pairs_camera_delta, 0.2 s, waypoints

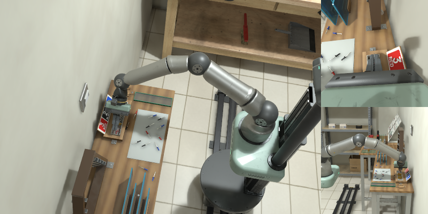R -215 96 1803, -18 95 25, -98 -20 5, 1. Camera 1659, 6 -51 -86

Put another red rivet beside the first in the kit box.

position x=+1 y=-4 z=+7 rotation rx=+0.1 ry=-0.7 rz=-1.2 grip=-1
